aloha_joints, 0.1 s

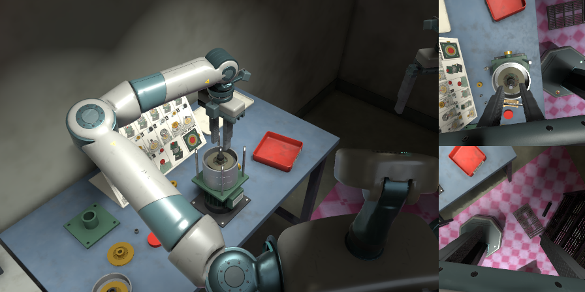R joints 147 55 -114 108 -53 104 -130, 455 -345 418, 1 0 -100, 0 -100 0, 128. L joints 118 41 -97 110 -67 93 20, 531 193 285, 1 0 -100, -75 -66 0, 34. Torso joints 618. Base. Camera -313 318 1088, 71 -10 -69, -14 -99 0
[2.055, 0.715, -1.697, 1.923, -1.169, 1.621, 0.342, 0.26, 2.571, 0.966, -1.985, 1.877, -0.932, 1.821, -2.265, 1.00, 0.618, 0.000, 0.000, 0.000]

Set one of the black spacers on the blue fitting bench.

[2.022, 0.724, -1.711, 1.946, -1.205, 1.592, 0.349, 0.26, 2.571, 0.965, -1.985, 1.877, -0.932, 1.821, -2.265, 1.00, 0.618, 0.000, 0.000, 0.000]
